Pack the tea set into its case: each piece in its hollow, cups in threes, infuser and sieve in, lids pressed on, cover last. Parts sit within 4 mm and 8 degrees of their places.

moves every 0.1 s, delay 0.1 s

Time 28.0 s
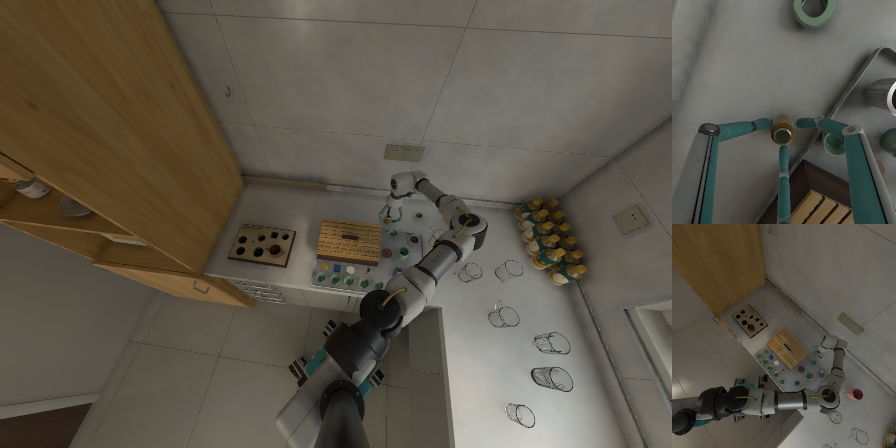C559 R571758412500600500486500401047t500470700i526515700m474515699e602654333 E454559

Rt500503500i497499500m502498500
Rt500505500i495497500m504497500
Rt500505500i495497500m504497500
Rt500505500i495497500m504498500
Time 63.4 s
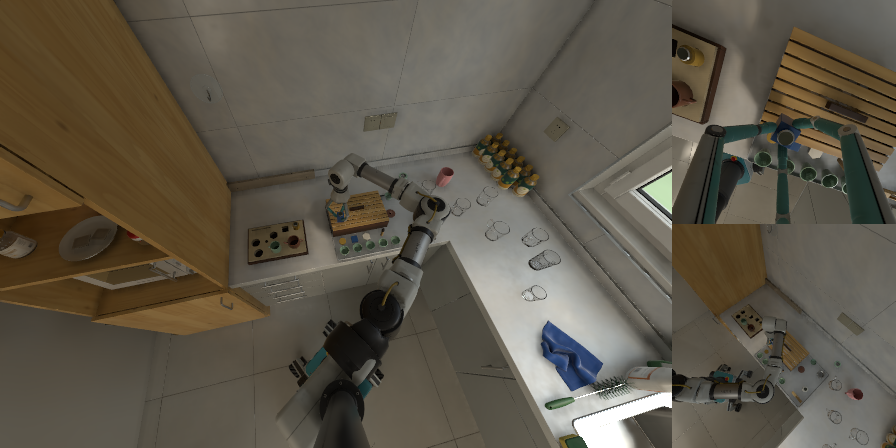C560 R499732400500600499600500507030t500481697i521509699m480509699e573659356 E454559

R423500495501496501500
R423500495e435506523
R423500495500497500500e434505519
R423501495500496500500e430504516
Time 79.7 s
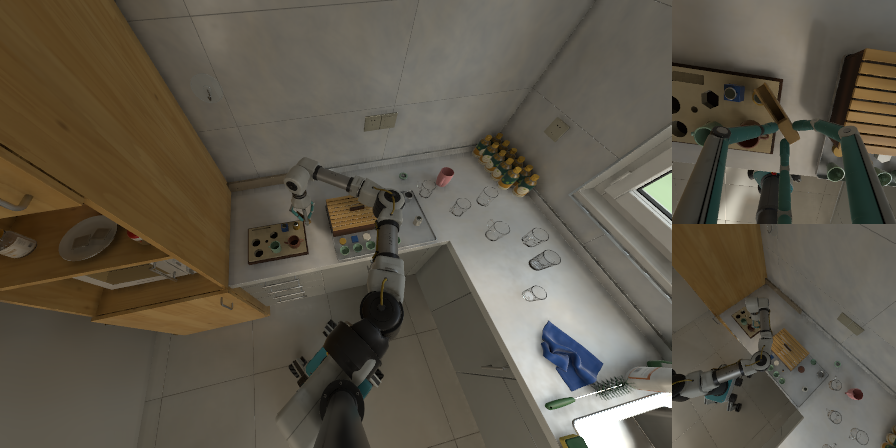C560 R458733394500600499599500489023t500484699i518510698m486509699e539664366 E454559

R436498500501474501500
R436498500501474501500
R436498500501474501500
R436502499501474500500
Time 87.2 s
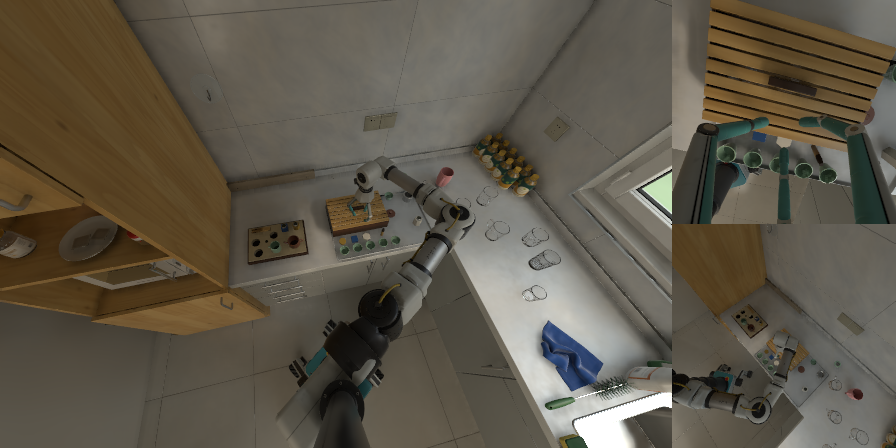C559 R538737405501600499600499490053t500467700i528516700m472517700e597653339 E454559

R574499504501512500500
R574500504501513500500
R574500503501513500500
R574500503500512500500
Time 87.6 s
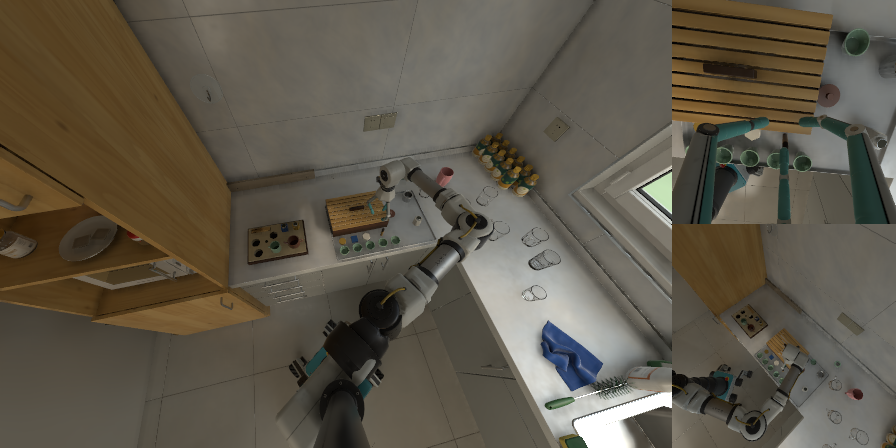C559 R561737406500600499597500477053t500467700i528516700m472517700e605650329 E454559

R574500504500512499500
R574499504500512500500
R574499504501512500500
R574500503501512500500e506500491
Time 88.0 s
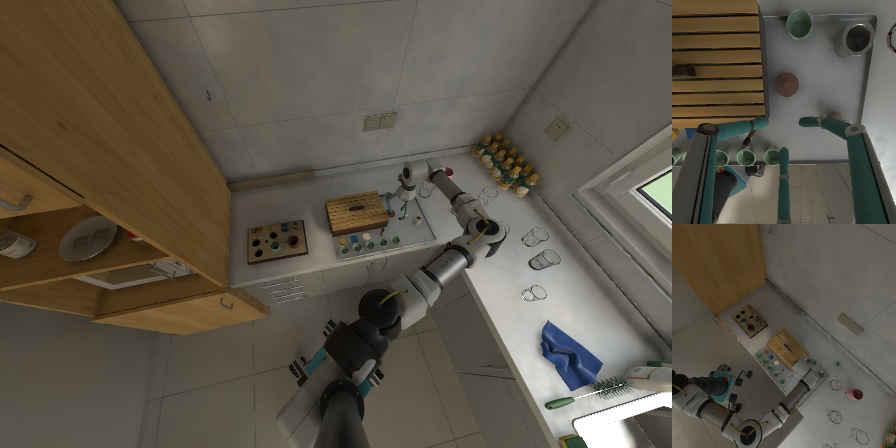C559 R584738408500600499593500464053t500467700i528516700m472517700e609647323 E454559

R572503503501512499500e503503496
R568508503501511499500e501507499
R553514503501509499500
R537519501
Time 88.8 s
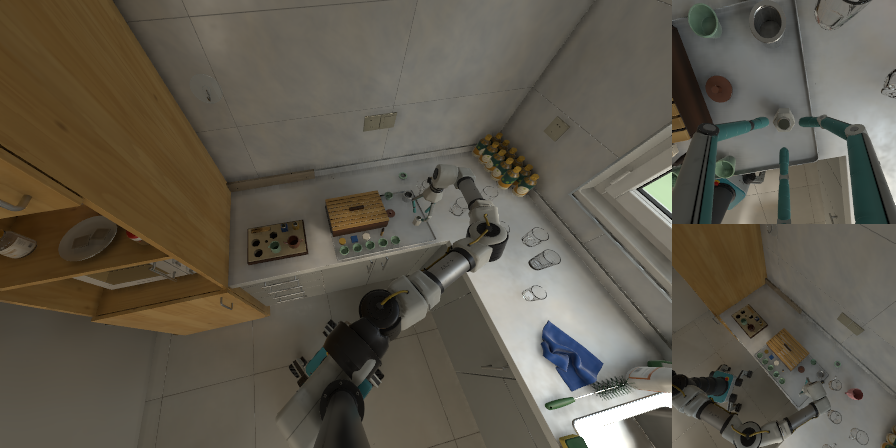C559 R611744410499600500587500451053t500467700i528516700m472517700e610649322 E454559

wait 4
R498499498
hold
hold
hold
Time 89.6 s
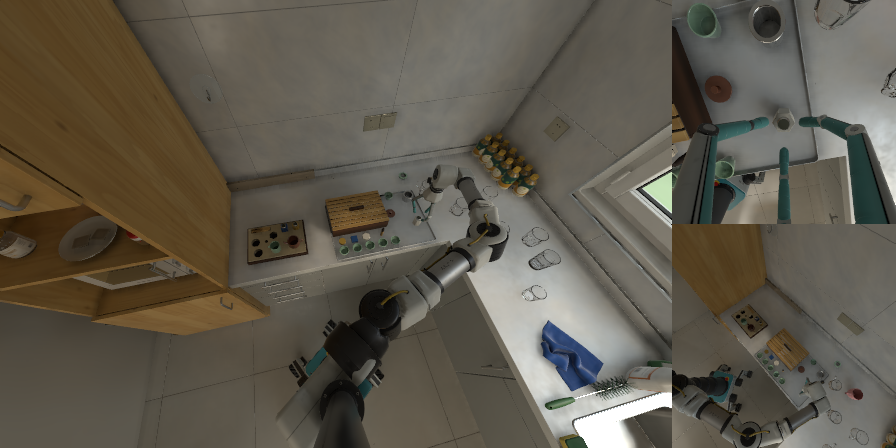C559 R611744410500600500587500451053t500467700i528516700m472517700e610649322 E454559

R498508499t500501500m501499500
R498518499t500506499i494496499m507496499
R498526500t500502500i499499500m501499500
R499527499
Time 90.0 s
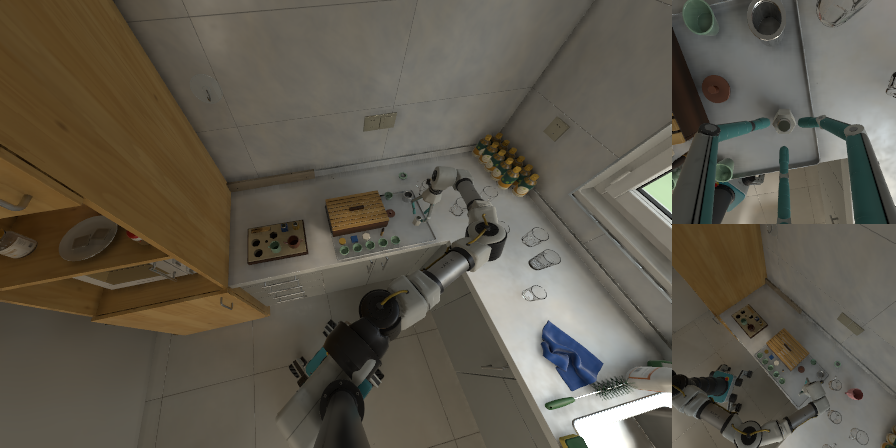C559 R610749410500600499587500451044t500471699i525514699m476514699e609650323 E454559

R500524499t500498500
R500519498
R499512498
hold
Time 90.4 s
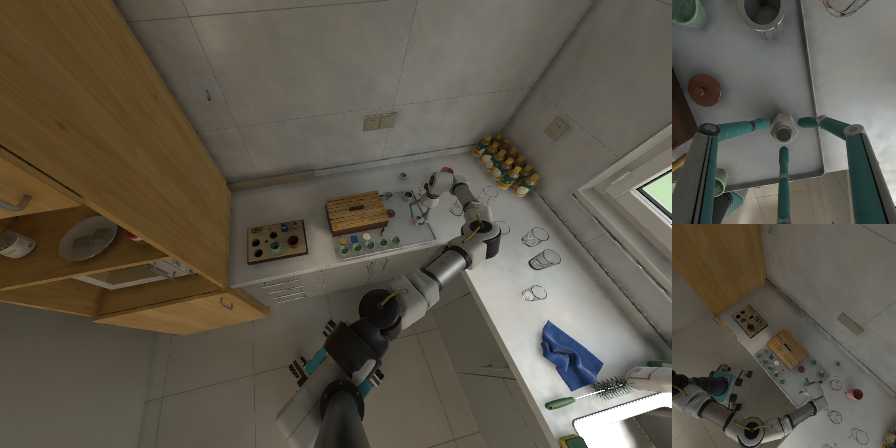C559 R611756410500600500587500451049t500469699i527515700m473515700e608652325 E454559

hold
R499499498
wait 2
Rt500505500i496498500m505497500
hold
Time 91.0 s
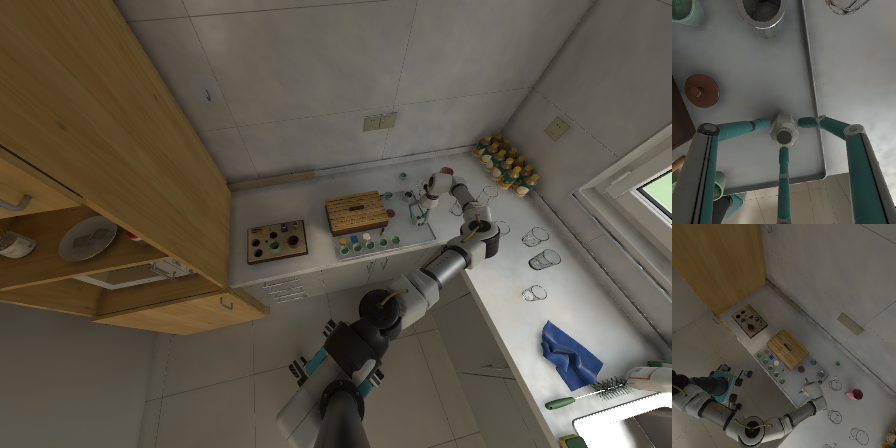C559 R611757410500600500587500451047t500470699i526515700m474515700e608652325 E454559

Rt500505500i496497500m505497500
Rt500505500i496497500m505497500
Rt500505500i496498500m505497500
Rt500501500i495498500m501500500
R499493498t500505498i492496497m508496497
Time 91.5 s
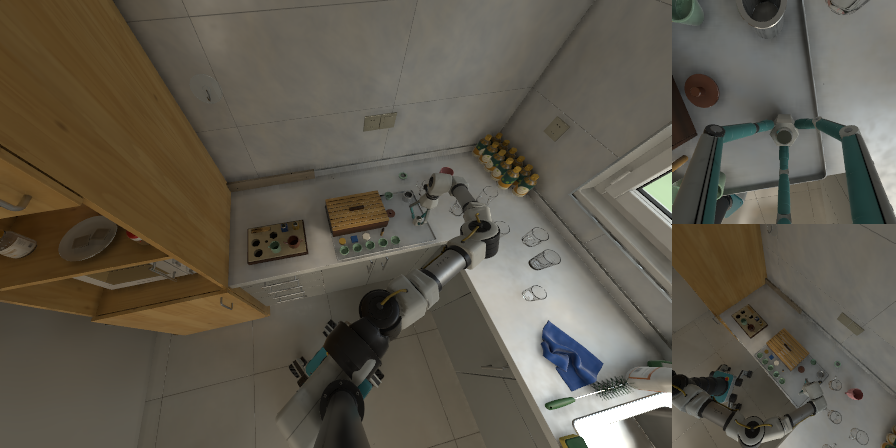C559 R611757410500600500587500451035t500476700i522512700m480512700e608652325 E454559

R499485498t500512496i485491494m516491494
R496471498500499500500
R490456497500497500500m515491495e504496493
R479448496500496500500i486492496
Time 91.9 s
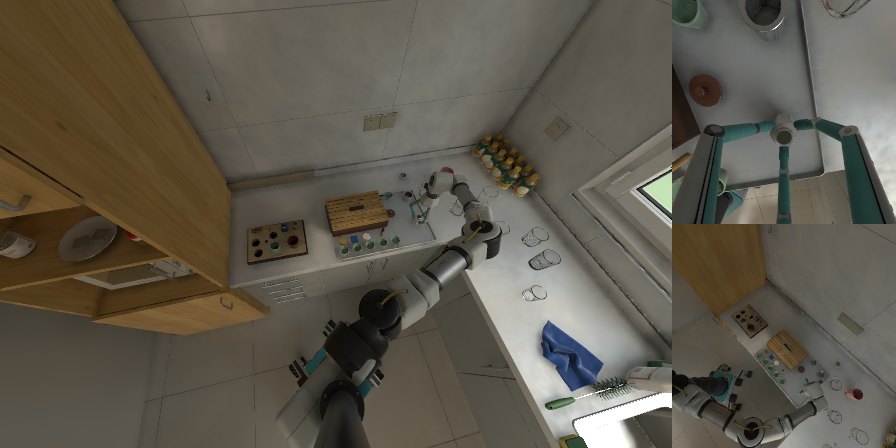C559 R610752410500600500587500451033t500477699i520512699m480511699e609650323 E454559

R464447495500494500500
R450455493500494500500
R438467492500493500500
R431480491500493500500
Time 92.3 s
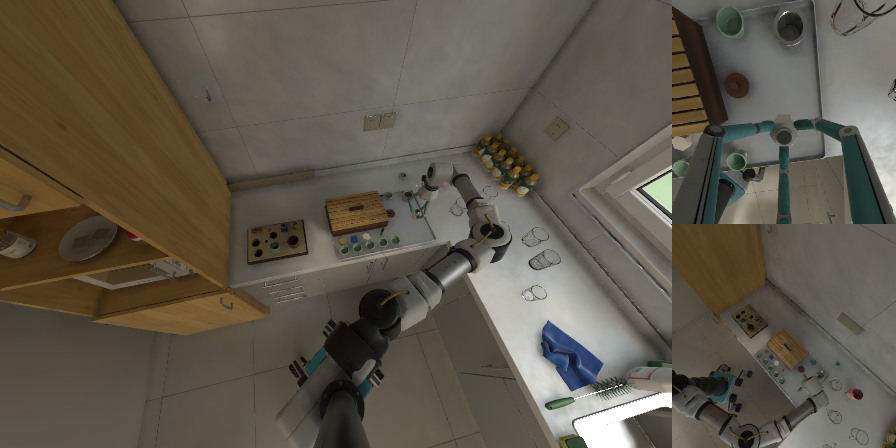C559 R599737409500600500590500457033t500477699i520512699m480511699e610647320 E454559

R427489490499492500500
R425495490499493500500e489506518
R425497490499493500500e487509521
R425499490500493500500e486511522
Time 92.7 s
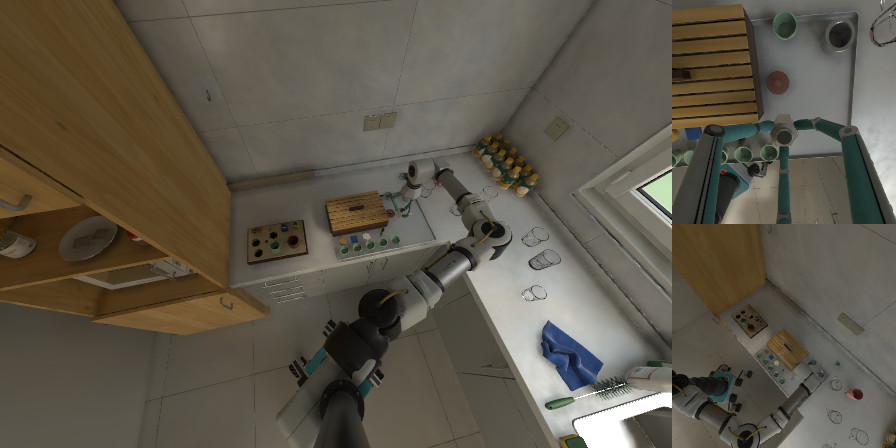C559 R577733406500600500593500464033t500477699i520512699m480511699e608647324 E454559

R425498490500492501500
R425499490500492501500
R425499490500492501500
R425499490500493501500
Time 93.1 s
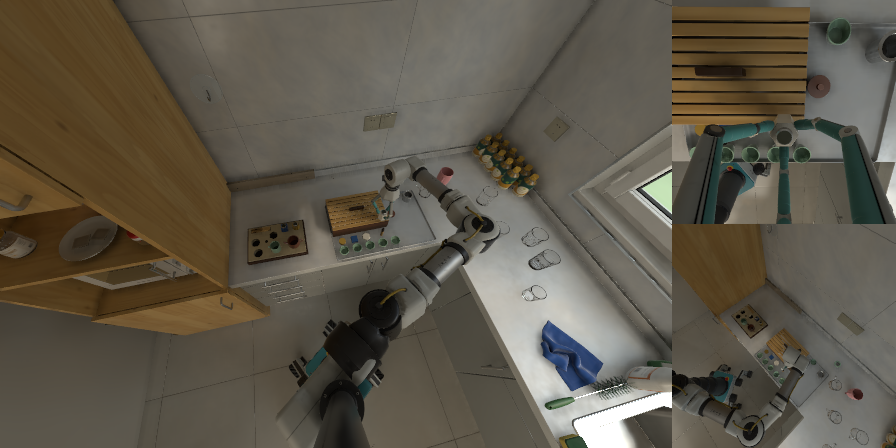C559 R553734404500600500596500472033t500477699i520512699m480511699e603650332 E454559

R425498490500493501500
R426498489500493500500
R426498489500493500500
R426499489500493500500
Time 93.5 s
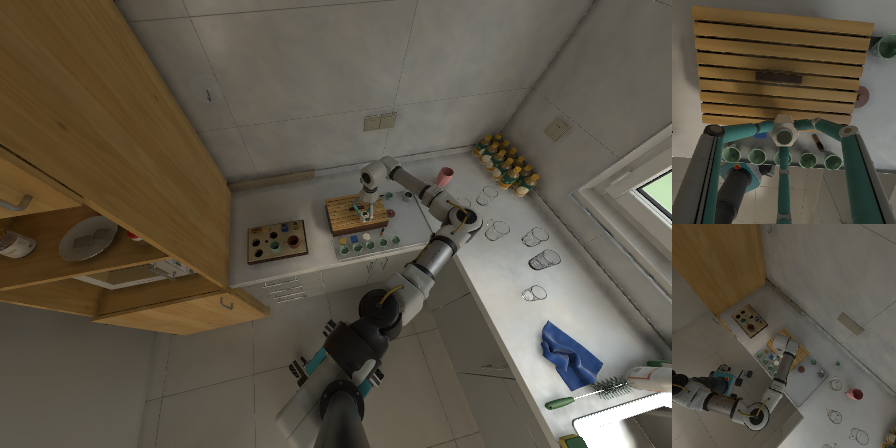C559 R530734401500600500598500479033t500477699i520512699m480511699e594654342 E454559

R426499490500493500500
R425499489500492500500
R425498490500492500500
R425498489500492501500
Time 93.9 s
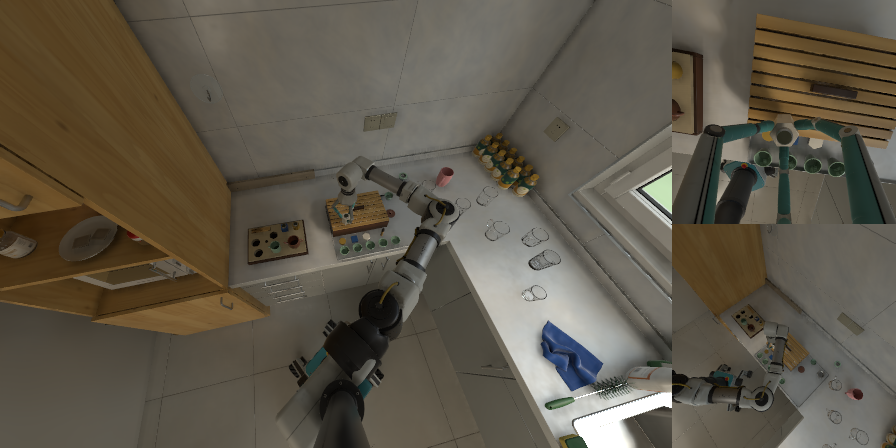C560 R507734398500600500599500487033t500477699i520512699m480511699e580659352 E454559

R426498489500493501500
R426498490500493501500e445510525
R426498489501493500500e442507523
R426499490501493500500
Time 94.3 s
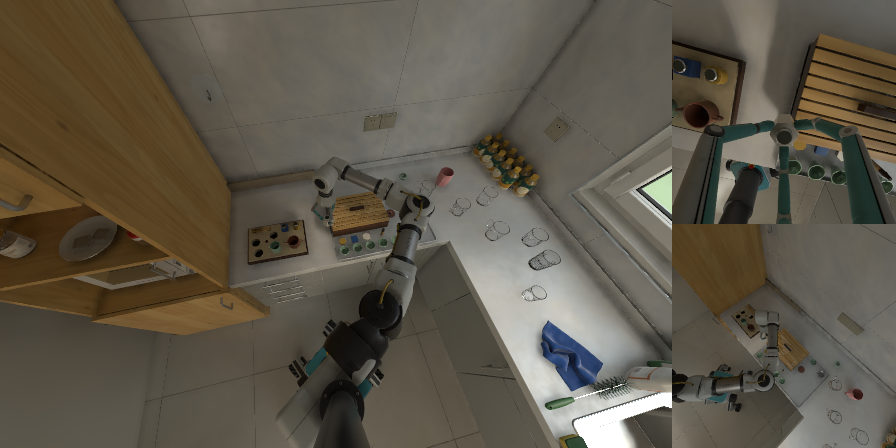C560 R483734395500600499600500495033t500477699i520512699m480511699e563662361 E454559

R426499489501493500500
R426499490501493500500
R426498489500492500500
R426498490500492500500
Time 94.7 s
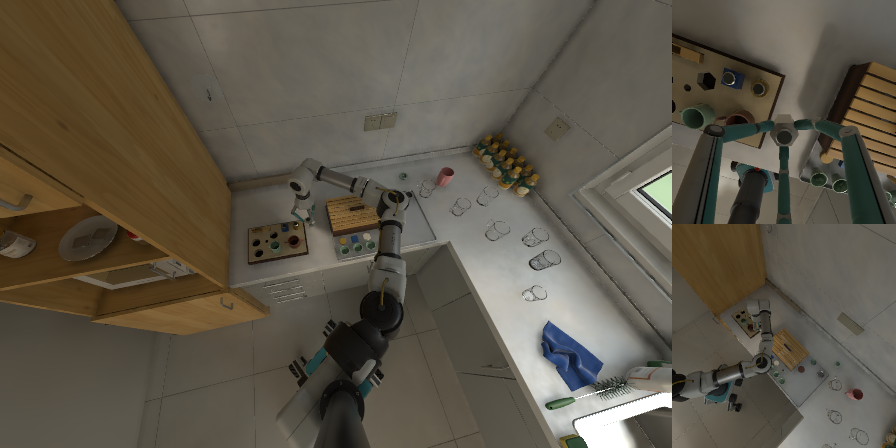C560 R460734393500600499600500503033t500477699i520512699m480511699e542664366 E454559

R426499489500492501500
R426503489501493501500
R427508489501493501500
R433517490501493501500
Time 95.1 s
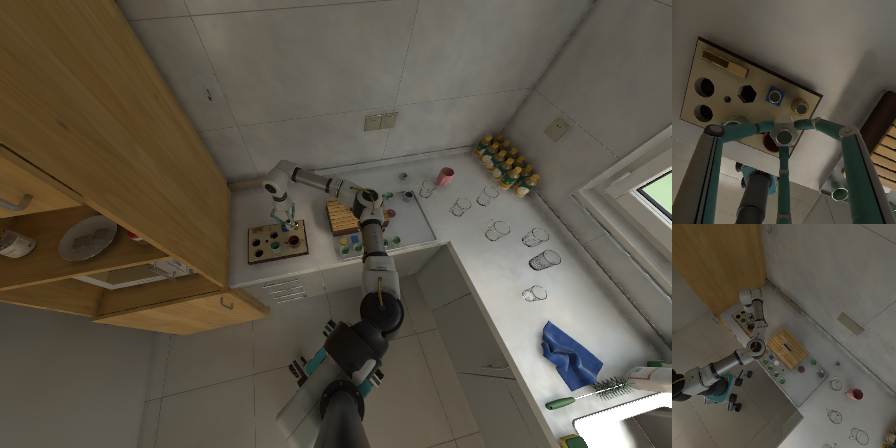C560 R437734390500600499599500511033t500477699i520512699m480511699e520666366 E454559

R444527492501493500500
R460533494t500512497i484490494m517490494
R476533496501497501500t500513497i482488494m519488493
R489525497t500515496i480487493m521487492
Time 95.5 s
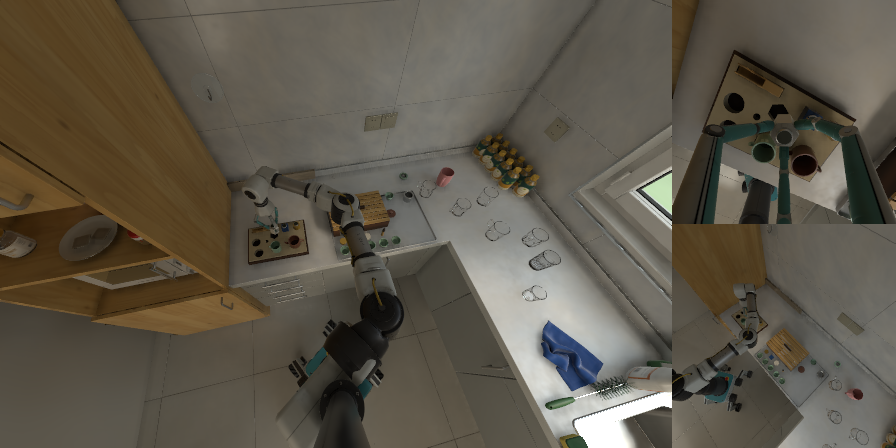C559 R421743388501600499598500518033t500477699i520511699m481511699e505669363 E454559

R497515498
hold
R500501498
hold
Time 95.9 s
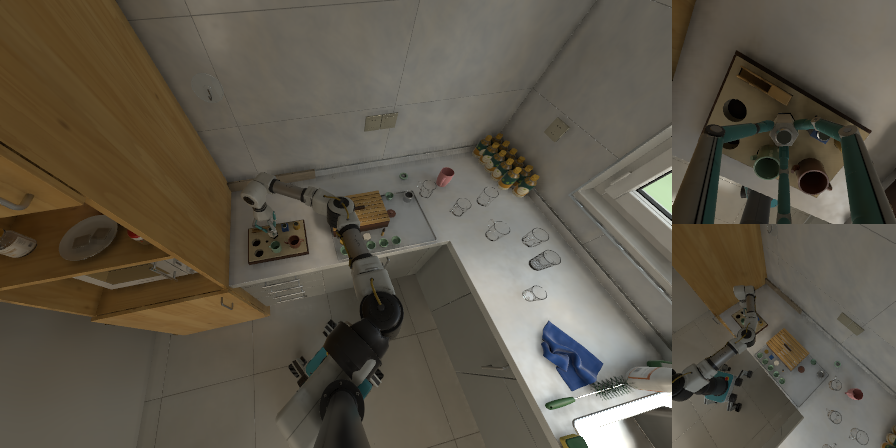C559 R419748388500600499598500519032t500477699i520511699m481511699e505671362 E454559

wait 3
R501498498
hold
hold
R501498499
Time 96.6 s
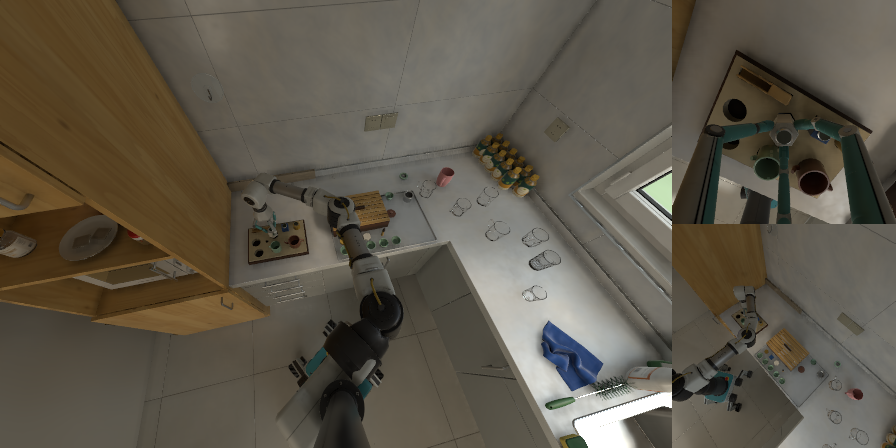C559 R419748388499600500598501519032t500477699i520511699m481511699e505671363 E454559

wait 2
R501500499500500499500
R501502499i479489492
R501504498
R501505498
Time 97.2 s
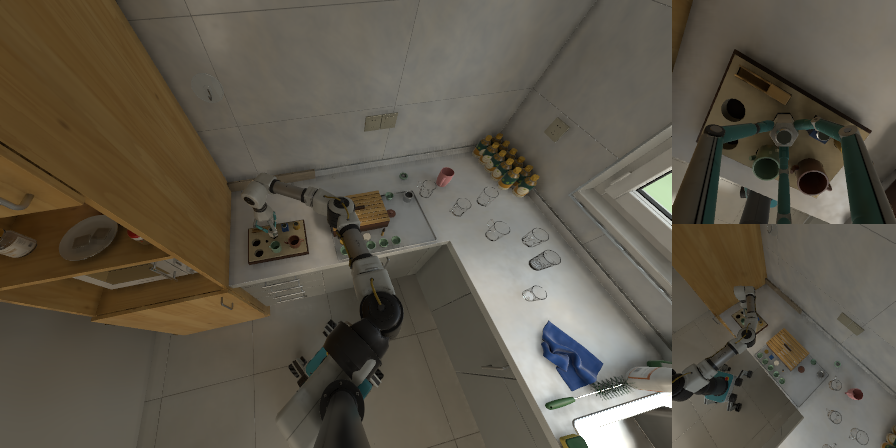C559 R419749388500600499598500519032t500477699i520511699m481511699e505672362 E454559

R501509498
R500513498
R500515498
R500513499
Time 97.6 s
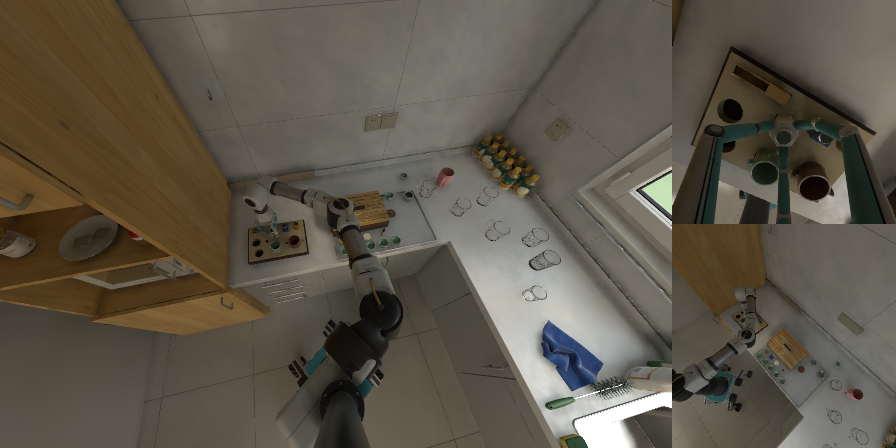C559 R420753388500600499598500519032t500477699i520511699m480511699e505673362 E454559

hold
R500503499i481488493
hold
hold
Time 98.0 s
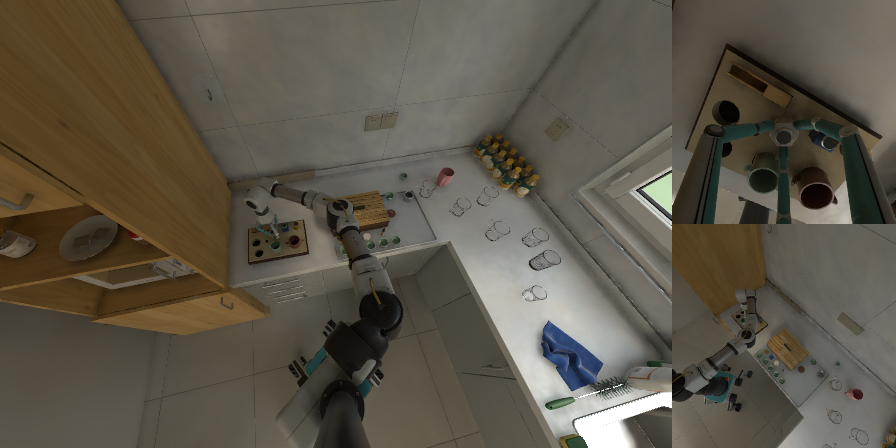C559 R419755388500600499598500519032t500477699i520511699m481511699e504674362 E454559

hold
Rt500512496i485491495m516490494
Rt500504499i495497499m505497499
Rt500499500i501500500m499500500
Rt500499500i501501500m499501500
Rt500498500i501501500m499501500
Rt500498500i502501500m498501500
Rt500495500i505503500m494503500
Rt500495500
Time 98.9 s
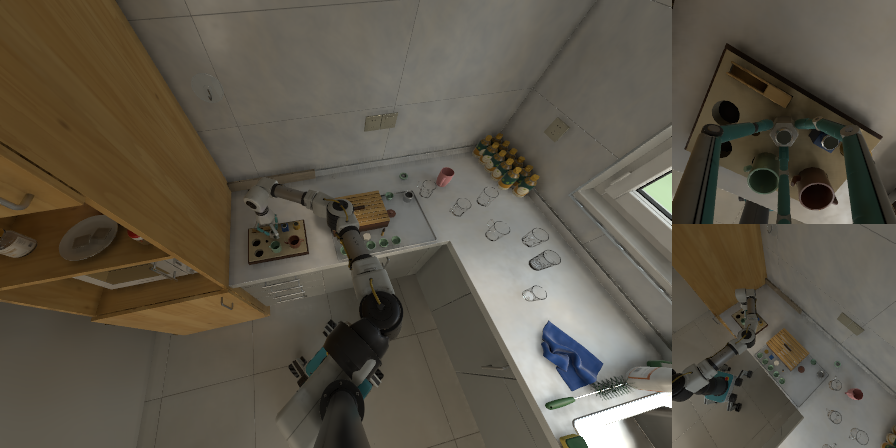C559 R419755388500600499598500519039t500474699i523513699m478513700e504674362 E454559

hold
Rm499501500
R500496498
R501485498
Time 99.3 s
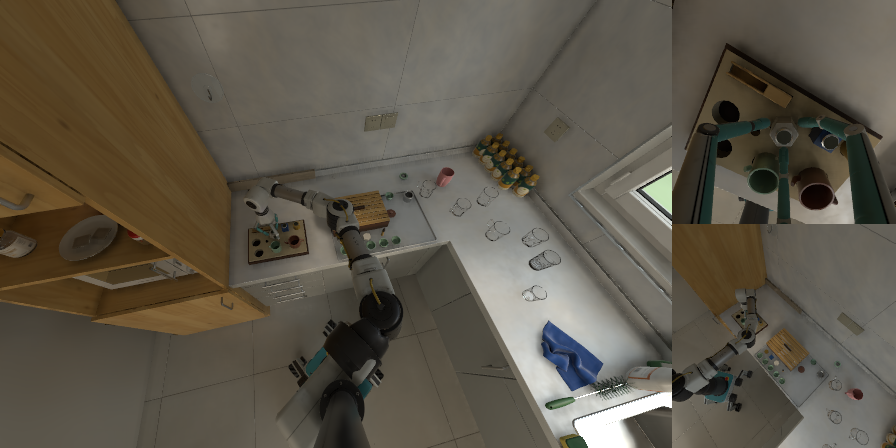C559 R419755388500600499598500519049t500469699i527515699m473515700e504674362 E454559

R503472498
R518463499500502500500
R536461500500504500500
R555470501500506500500
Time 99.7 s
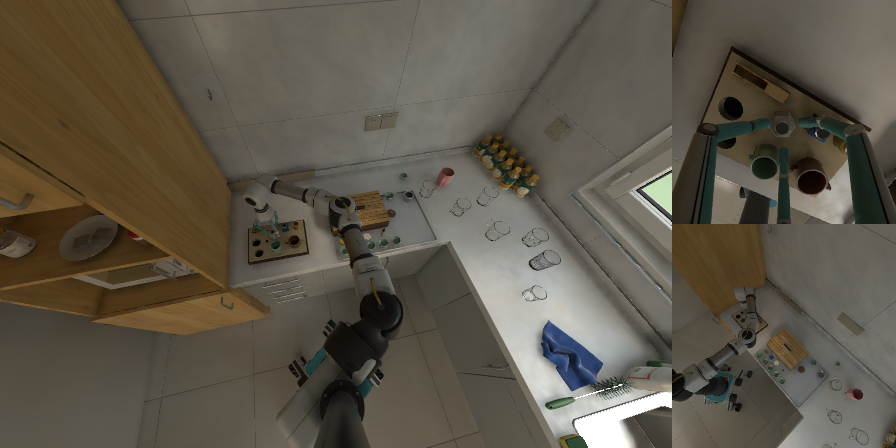C559 R424746388500600500598500517049t500469699i527515699m473515700e510670364 E454559

R567480500500507500500
R573489500500508500500
R575493500500508500500
R575495500499508499500
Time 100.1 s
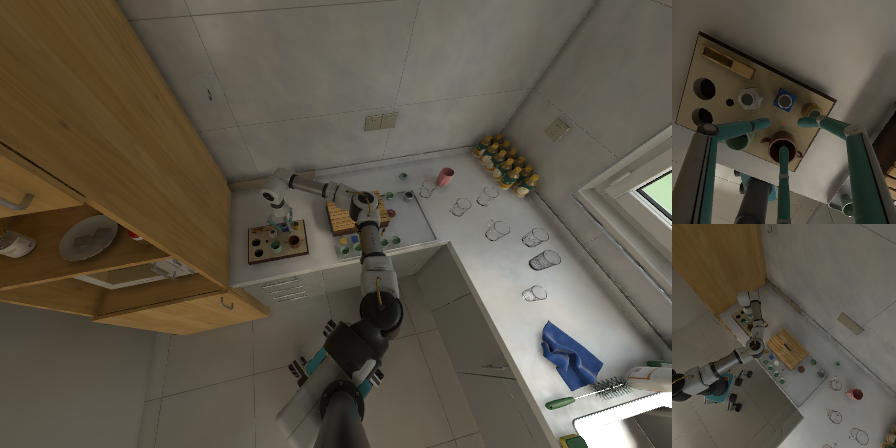C559 R445741389499600500600500509049t500469699i527515699m473515700e532668366 E454559

R574495500499508499500
R574495500499508499500
R575496500500508499500
R575496500500508500500
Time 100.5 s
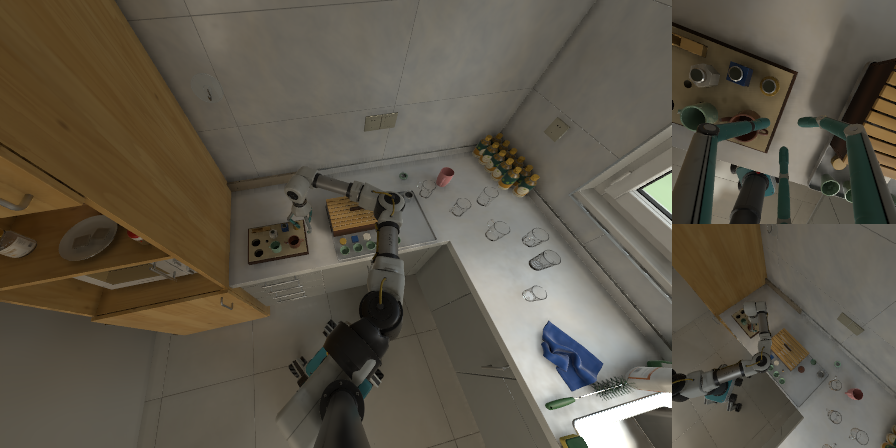C559 R468740389500600500600500501049t500469699i527515699m473515700e554666363 E454559

R575495500500508500500
R575495500499508500500
R574495500499508499500
R574496499499508499500
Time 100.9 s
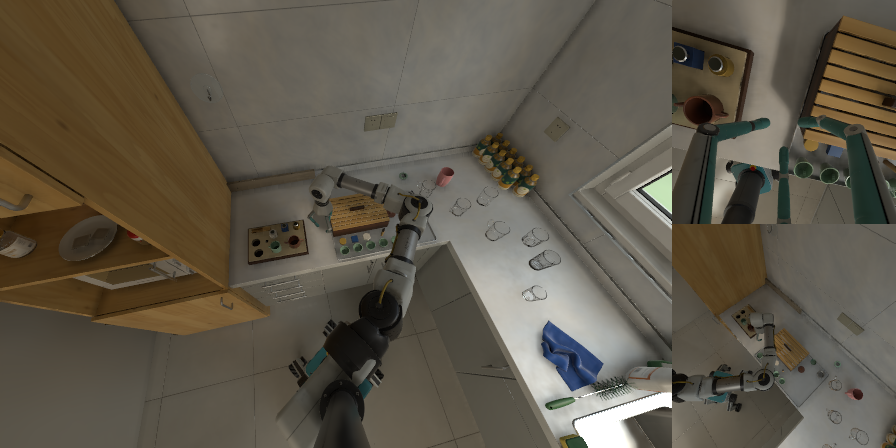C559 R492739390499600500600501492049t500469699i527515699m473515700e574662356 E454559

R575496500500508499500
R575495500500508500500
R575495500500508500500
R575495500500508500500
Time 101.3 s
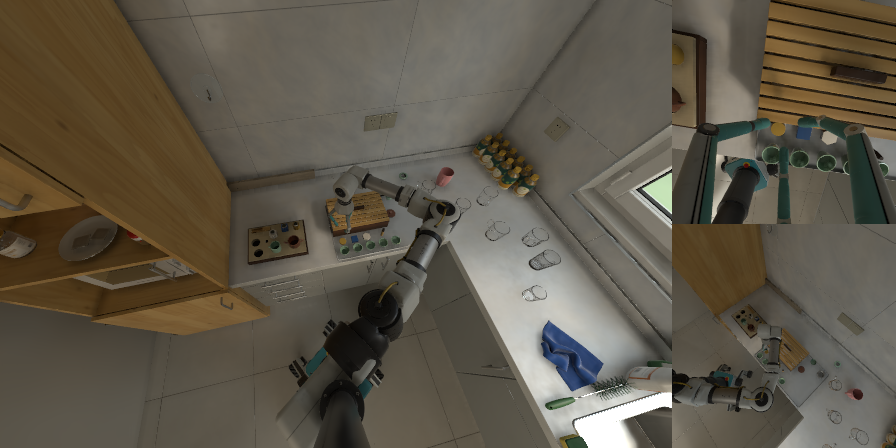C559 R515738390500600500599500483049t500469699i527515699m473515700e591655344 E454559

R575496500500508499500e542482459
R575495500500508500500e537484459
R574495500500508500500e533485460
R573496500500508500500
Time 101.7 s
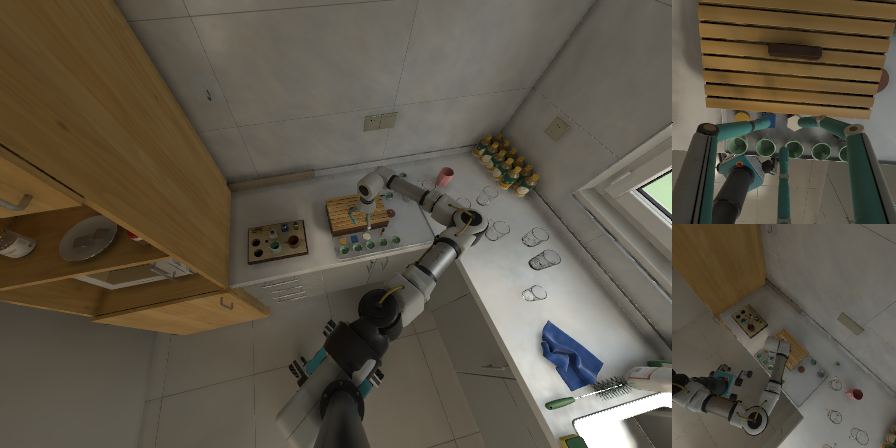C559 R538738391500600500597500474049t500469699i527515699m473515700e604650331 E454559

R570497500500507500500
R558502500500506500500
R544507500
R526508499500502499500
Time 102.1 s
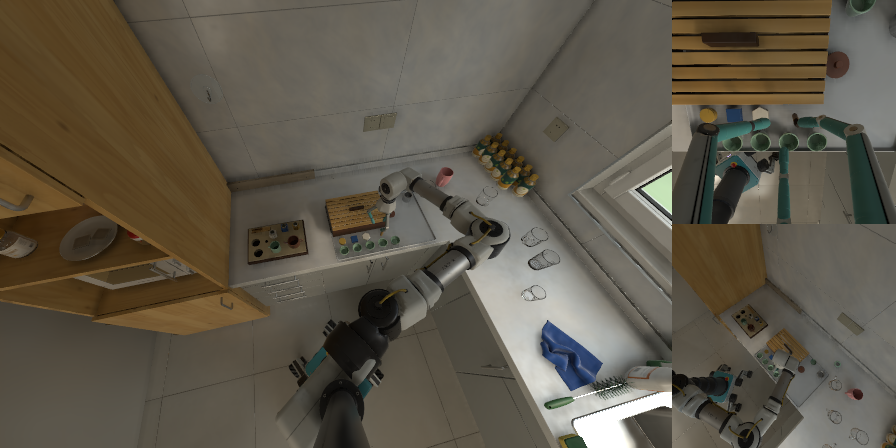C559 R557739392499600500595501468049t500469699i527515699m473515700e610646322 E454559

hold
hold
hold
hold
hold
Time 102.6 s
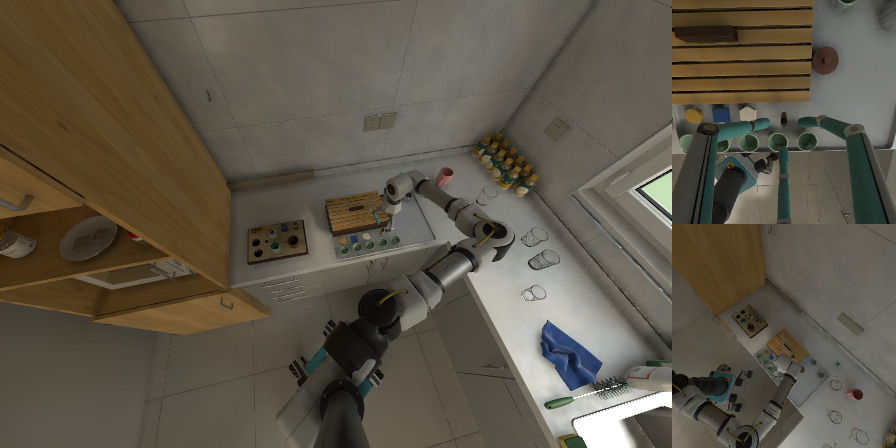C559 R561740392500600500594500467049t500469699i527515699m473515700e610645320 E454559

hold
hold
R498498499
hold
hold
R499499499
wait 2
Rt500504500i495498500m505497500
Rt500510500i490495500m510494500
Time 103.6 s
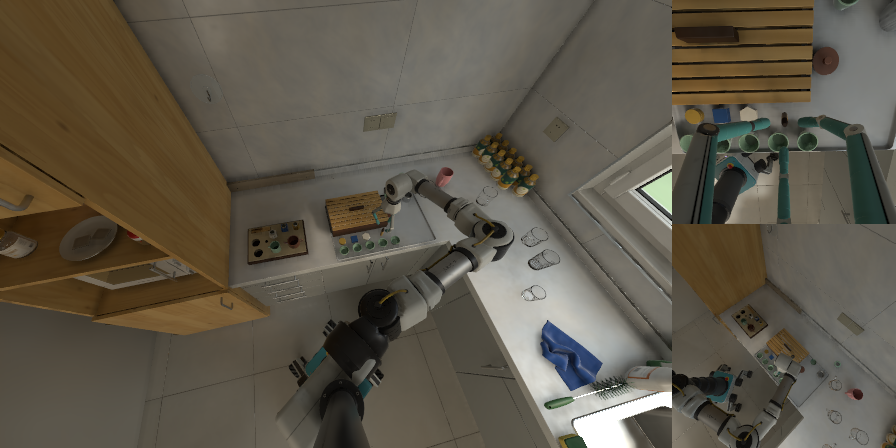C559 R560740392500600500594500467049t500469699i527515699m473515700e610645321 E454559

Rt500511500i490495500m510495500
Rt500503500i496497499m505497499
Rt500500501i499499500m501499500
Rt500501500i498499500m502499500
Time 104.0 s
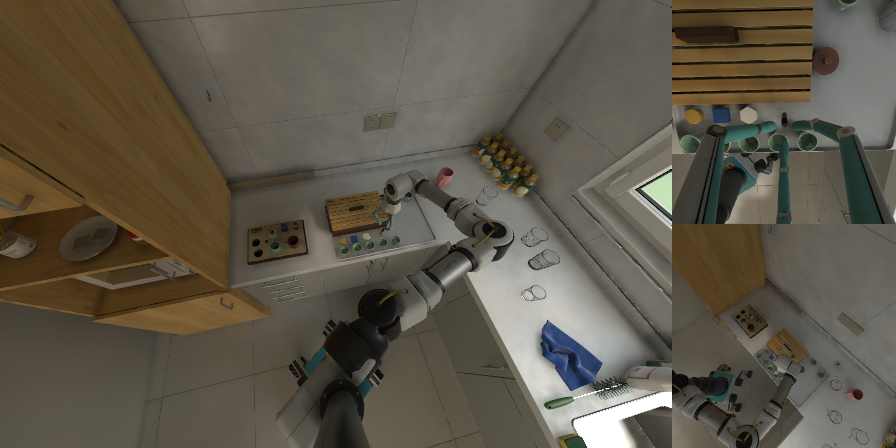C559 R560740392500600500594500467028t500478699i517510699m483510699e610645321 E454559

Rt500508498i491495498m509495497
Rt500501500i499500500m501500500
R500505499t500500501i502501501
R501517498t500498501m495503502
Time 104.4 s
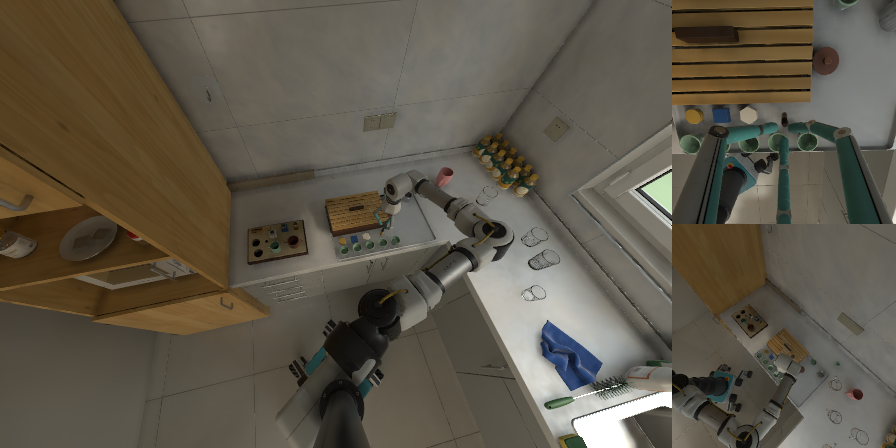C559 R560740392500600500594500467022t500481699i515509699m486508699e610645321 E454559

R502530498
R501537498
R501537498
R500531499
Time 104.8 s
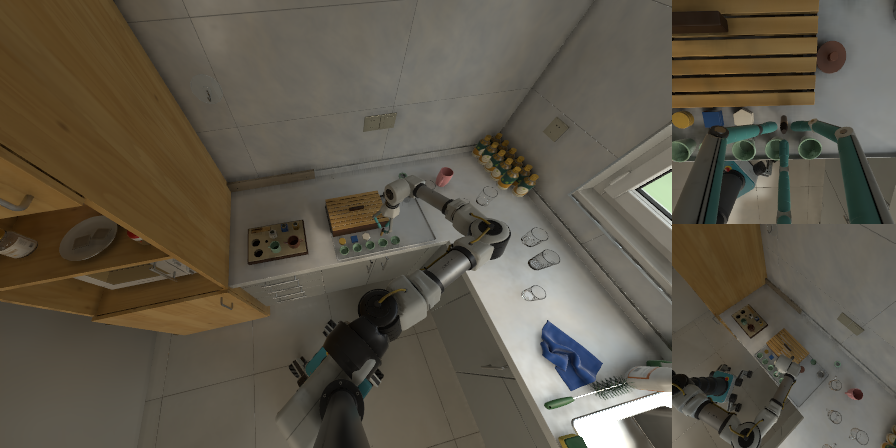C559 R561751392500600499594500467025t500481699i516509700m484509700e609646323 E454559

R500521499
R500512498
hold
hold
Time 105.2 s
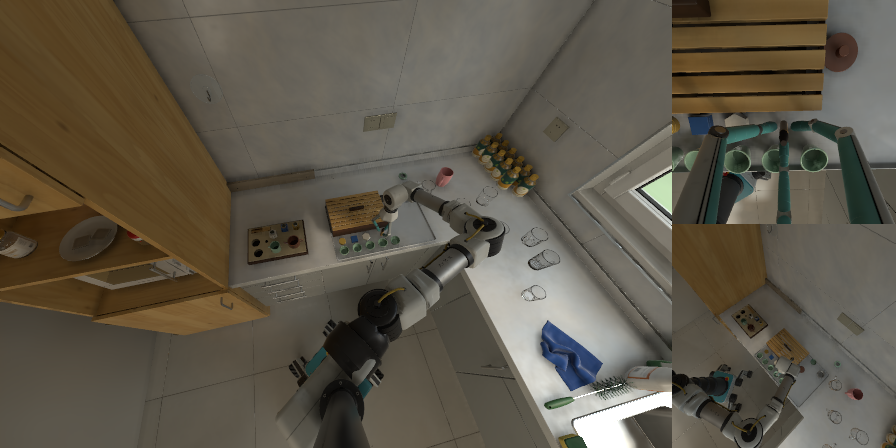C559 R561757392500600500594500467025t500481699i516509700m484509700e608647325 E454559

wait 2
Rt500502500i498499500m502498500
Rt500504500i496497500m504497500
R499498499t500504500i496497500m505497500
Rt500504500i496497500m505498500
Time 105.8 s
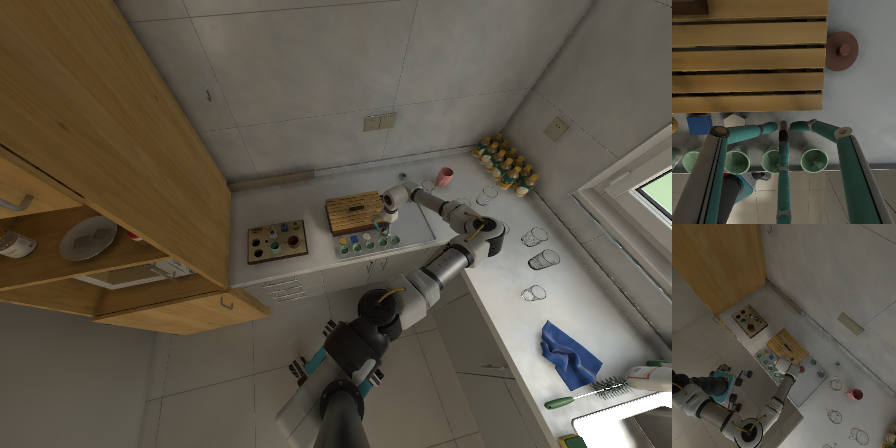C559 R561757392500600500594500467018t500484699i513507700m487507700e608647325 E454559

Rt500504500i495498500m505498500
Rt500504500i495498500m505498500
R500497499t500501500i498499499m502499499
R500489499t500505498i492495496m508495496e502503497
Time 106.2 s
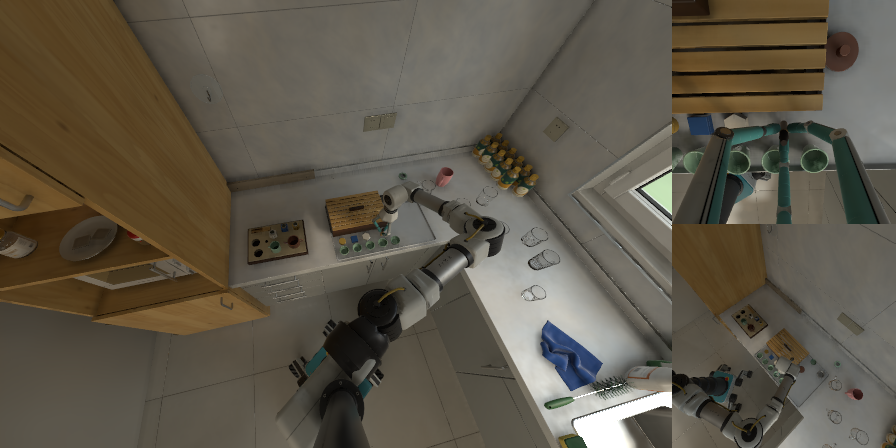C559 R561757392500600500594500467011t500488700i510506700m490506700e608647325 E454559

R499478498t500510496i486491493m515491493
R493462498500503500500t500513494i483490492m518490492
R485449497500505500500t500513495
R470446496500508500500i484491493
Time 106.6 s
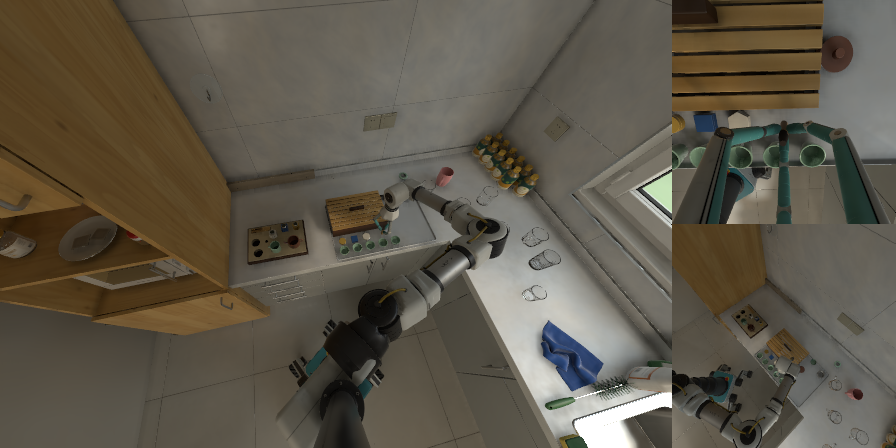C559 R560749392500600500594500466009t500489698i509505699m491506699e609646322 E454559

R455451495500509500500t500512496
R440463494500510500500m516489492
R431476493500510500500
R426487493500510500500
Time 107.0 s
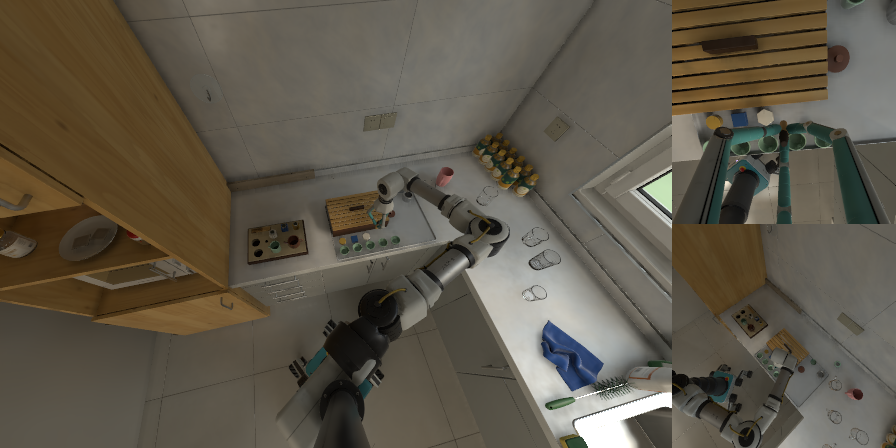C559 R546735391500600500590500457009t500489698i509505699m491505699e606647328 E454559

R425494492499511500500
R424497492500511500500
R424498492500511500500
R423498492500510500500
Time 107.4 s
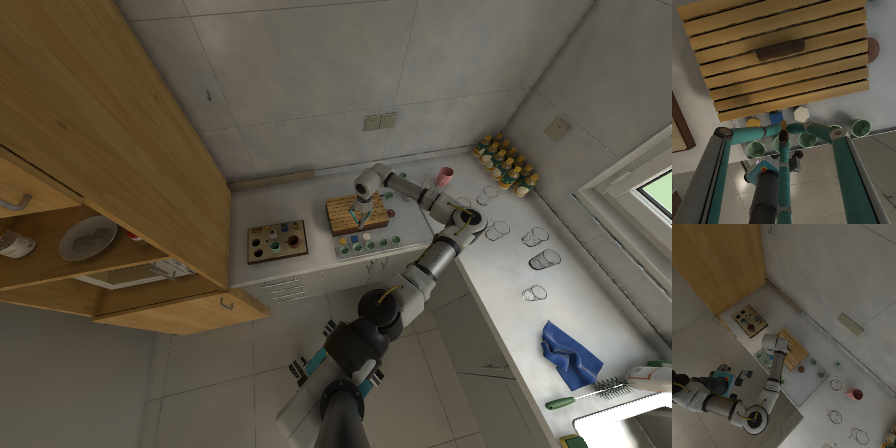C559 R523733388500600500585500447009t500489698i509505699m491505699e595653341 E454559

R424499492500510500500
R423499492500510500500e447519538
R424499491500510500500
R424498491501511500500
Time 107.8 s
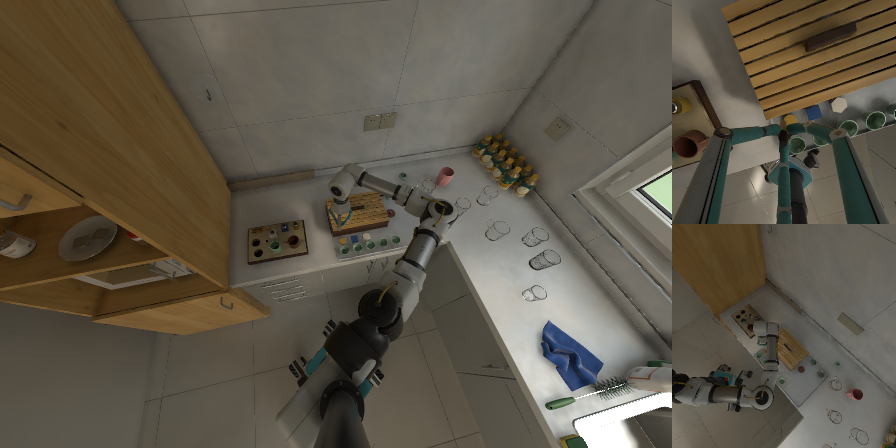C559 R499733386500600499578499438009t500489698i509505699m491505699e578660353 E454559

R424498492501511500500
R424498492501511501500
R423499492500510501500
R424499492500510501500
